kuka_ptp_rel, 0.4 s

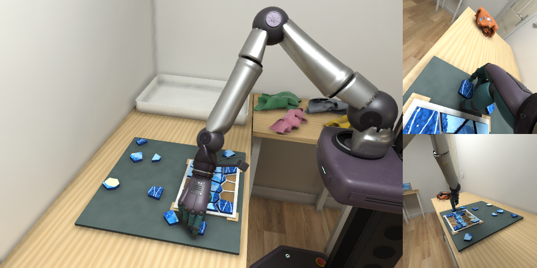R joints 18 61 38 104 21 16 -102, 470 206 29, 0 3 -100, 12 99 3, 32, tips 15 14 124, 15 79 126, 6 44 74, -10 40 66, -21 39 59. Torso joints 722. Base. Camera 401 736 659, 12 -84 -53, -98 -18 5

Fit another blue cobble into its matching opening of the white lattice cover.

PTP_REL {A1 -0.13, A2 -0.07, A3 -0.13, A4 -0.15, A5 -0.18, A6 0.48, A7 -0.08}
GRIP(10.9)
SET_thumb({thumb_x 0.1, thumb_y 3.4, thumb_z 0.1})
SET_index({index_x 0.0, index_y -5.8, index_z 0.1})
